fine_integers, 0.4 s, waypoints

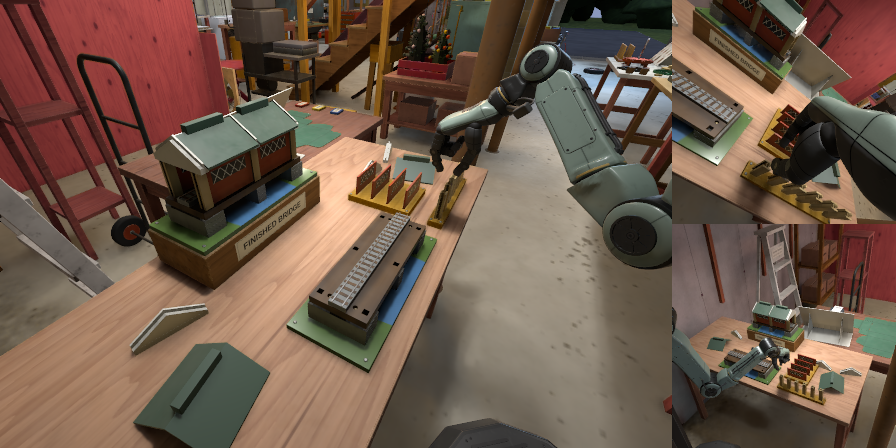R 557 135 172, 0 0 -100, 65 76 0, 10, tips 20 34 148, 21 75 149, 8 52 89, -13 49 79. Base. Camera -82 532 508, 79 -15 -59, -17 -98 2
55691,13515,17184,-10857,-29475,-54,1039,1951,3442,14766,2107,7549,14892,790,5234,8901,-1342,4865,7923,0,0,0

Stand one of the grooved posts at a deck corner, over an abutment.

56372,12574,14292,-10881,-29497,12,1428,1961,3290,14847,2054,8018,14980,795,5245,8978,-1343,4861,7913,19,0,5
